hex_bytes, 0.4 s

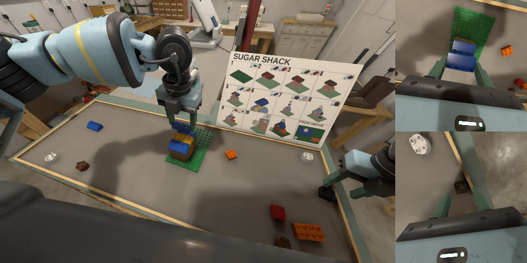R 392 373 122, 1 100 1, 86 0 -52, 52. L -49 299 296, -1 100 0, 93 1 -36, 63. Base. Head 10 49. Camera 442, 0 75 66, 100 0 0

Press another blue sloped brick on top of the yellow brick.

80080080080080080088080580E8307EB80780B847800800800800800
